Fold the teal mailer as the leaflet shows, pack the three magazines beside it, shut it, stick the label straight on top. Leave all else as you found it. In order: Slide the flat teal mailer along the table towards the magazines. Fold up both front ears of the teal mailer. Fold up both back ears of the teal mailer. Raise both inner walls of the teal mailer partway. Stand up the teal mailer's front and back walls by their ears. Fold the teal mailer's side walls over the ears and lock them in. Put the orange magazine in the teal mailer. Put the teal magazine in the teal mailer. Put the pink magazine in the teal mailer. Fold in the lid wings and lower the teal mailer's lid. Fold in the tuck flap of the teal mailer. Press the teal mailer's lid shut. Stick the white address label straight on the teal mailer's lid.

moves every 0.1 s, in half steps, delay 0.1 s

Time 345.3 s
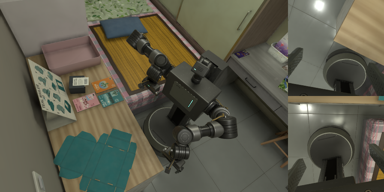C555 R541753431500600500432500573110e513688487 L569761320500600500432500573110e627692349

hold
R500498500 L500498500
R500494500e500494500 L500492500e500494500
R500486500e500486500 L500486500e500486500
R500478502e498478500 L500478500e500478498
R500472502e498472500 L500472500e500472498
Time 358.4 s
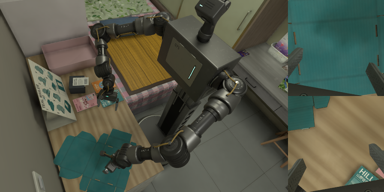C555 R474775412497594467402504518110e458686490 L488782324475596516555500584110e554676310

hold
hold
L496532504
L491564507
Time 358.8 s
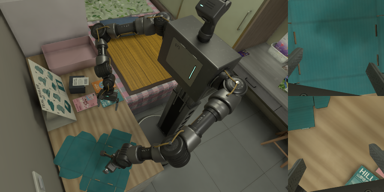C555 R474775412497594467402504518110e458686490 L488782324475596516555500584110e554676310

L491580513
L491570511
L493558510
L495546508
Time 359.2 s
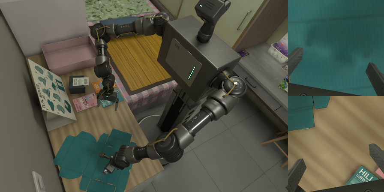C555 R474775412497594467402504518110e458686490 L486796326476596516555500584110e551688319

L498532504
L500522500
L500512498
L502510500500498500500
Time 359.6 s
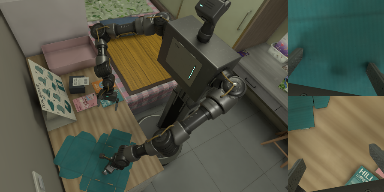C555 R474775412497594467402504518110e458685490 L486803327475596516555500584110e550695326

L503512508500494500500
L507512519500488500500
L510512531500480500500
L513512541500476498500
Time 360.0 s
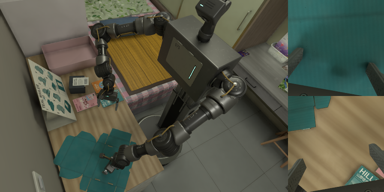C555 R474775412497594467402504518110e458686490 L486803328475595515552500585110e550695326

L516512549500472498500
L520512554500470500500
L520510558500468500500
L520510560500464500500
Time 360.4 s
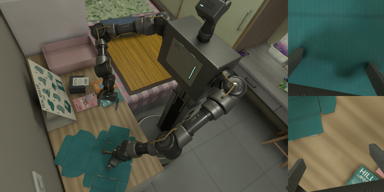C555 R474775412497594467402504518110e458686490 L488803336472596510535500594110e553695322

L519510562500462500500
L521510564500464500500
L521510564500464498500
R500502500500502500474 L521510562500464498500
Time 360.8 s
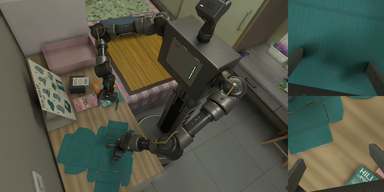C555 R474775412497594467402504518110e458686490 L492803348470595503511500599110e555698322

R508510499504508496500 L518510558500466500500
R520518500508516495500 L518510556500468500500
R524524500511522493500 L516510551500470498500
R524526500509522493500 L515510545500474498500
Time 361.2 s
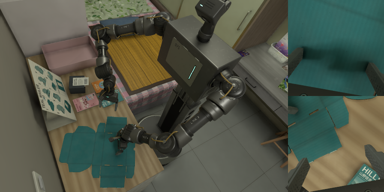C555 R476777412497595470403505524089e459687488 L495803359470595496487500599110e556703327

R522526500509522493500 L513510537500478498500
R524526500511522493500 L510510531500484500500
R524524500511522493500 L507508519500490500500
R524526500511522493500 L505502508
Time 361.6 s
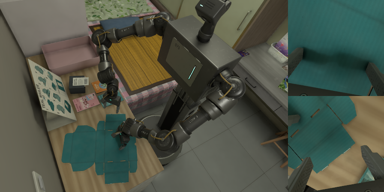C555 R481782412498597477408507539084e460691482 L497803367471595492472500596110e555707331

R522526500511522493500 L502492502
R522524502509522493500 L506478500500498498474e495486492
R522524502509522493500 L536462505505492492500e502484478
R524526502511522493500 L572456507509486485500
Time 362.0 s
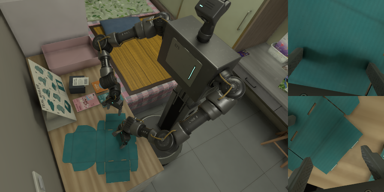C555 R486787413500599484416509554084e463695476 L498801368472596491470500595110e555706331

R524526502511522493500 L595466495514482479500
R524524500510522495500 L600480474514482479500
R522526502510522495500 L598496455514482479500
R520526502509520493500 L594506447514482479500e557498442
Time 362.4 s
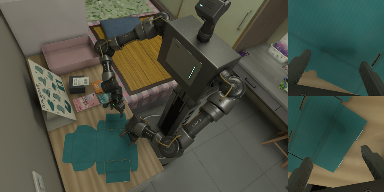C555 R491792413502600491426508567084e466700471 L514794367484599497460496591084e561706323

R520528504509522493500 L590516445512482479500
R520526504509522493500 L582522448511484481500
R520524504508520495500 L563528459509486485500
R516520503506516494500e509510485 L540526469507490488500
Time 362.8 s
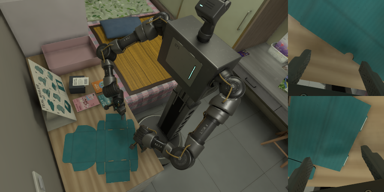C555 R495798414506600497438507578084e469704468 L533797357498600505448495585084e574706312

R512512501504510496500 L521516486
L506506494502498498500
R500500502
hold
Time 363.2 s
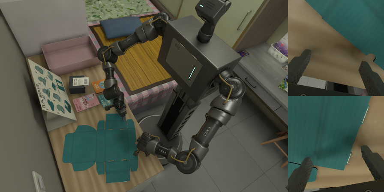C555 R497801414509600500445505583084e470705466 L539801353503600508444495583084e579707310

hold
R532496480500508500500 L484496473500516500500
R565492461498518500500 L466492447500530500500
R582494450498524502500 L457492433500536500500
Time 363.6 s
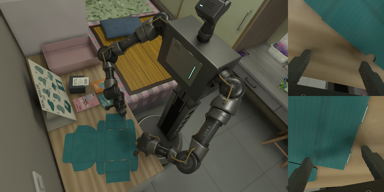C555 R499800413509600499446505584084e471706465 L538801351503600508447495585084e578707309

R578500452498524502500 L459496431500538498500
R565504461498520500500 L457498431500538500500e464468499
R548506474498514500500 L459502435500536500500e464470503
R527504486498508500500 L464504441498532500500
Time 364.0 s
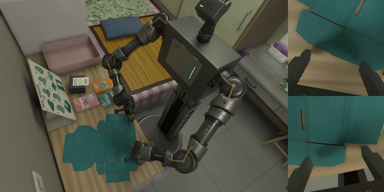C555 R514800404508600497460506592084e478712456 L529800337505600508471494595084e572700308

L471506454498526500500
R500500500 L484504471
L493500487500506500500
hold
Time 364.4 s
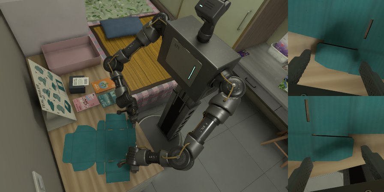C555 R518801402508600495464507593084e481714454 L523801327507600506488495599084e567697310

hold
hold
hold
R500508500 L502510502
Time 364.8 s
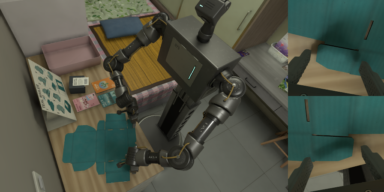C555 R518801402508600495464507593084e480714454 L523800327507600506489495599084e567697310

R502516498 L504520502500498502500
R502520500 L504524502
R502518500 L502520498
R500512500
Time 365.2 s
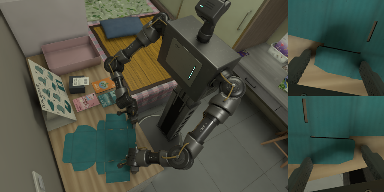C555 R518804402508600496463507593084e482715454 L524804327506600506488495599084e567699311

R500508500500502500500 L500510500
hold
hold
R500502496 L500504504
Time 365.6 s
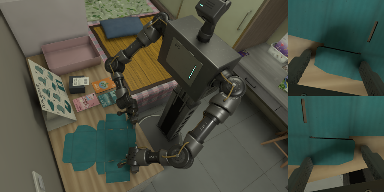C555 R518804402507600496464506593084e482715454 L524804327506600504488496599084e567699311

R500498494 L500498506
R501498488 L499500510
R501500486 L499502512
R501500488 L499502514
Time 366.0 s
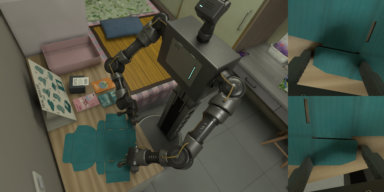C555 R518804401507600496464506593084e482715453 L523804327506600505488496599085e567699311

R500500494498498500500 L501502516502500500500
R494500502498494500500 L508502521502494500500
R485500511500488500500 L516502527502488500500
R478500520500482500500 L523502538504482500500
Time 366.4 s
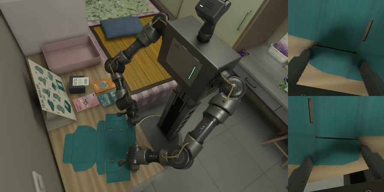C555 R518804400507600496462506592085e483715452 L524804330506600504485497599085e567700311

R474500524498478500500 L529502544504480500500
R470500524498482500500 L532502549504476498500
R464500523498486500500 L532502553504474500500
R462500519500492498500 L532502557504472500500
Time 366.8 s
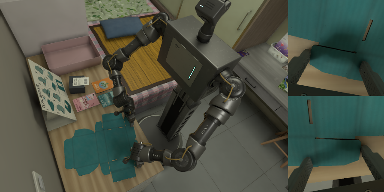C555 R512804406508600498451506587085e479713456 L530804337505600505471497596085e572703310

R459500517 L530502558504472500500e520518502
R461500511 L526502556504472498500
R463500509500498500500 L522502552504476500500
R471500508500496500500 L518502548504480500500
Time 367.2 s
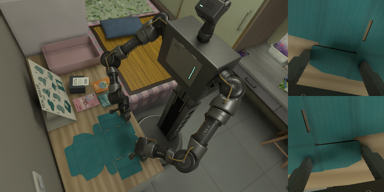C555 R504804409508600499449505586085e476711461 L535804346504600506454497588085e576706310

R480500504500492500500 L515502539504484500500
R490500499 L506502529504488500500
R498500494 L500502522
hold
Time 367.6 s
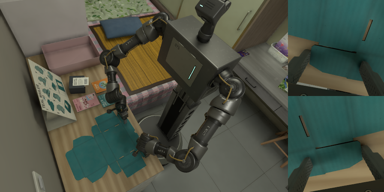C555 R500804411508600501446504584085e474709462 L538804352503600506445497584085e578709311

R505498492 L497500510
R505494492 L497496510
R505488492 L497492510504500500500
R505482490500500500500 L495484510502500498500
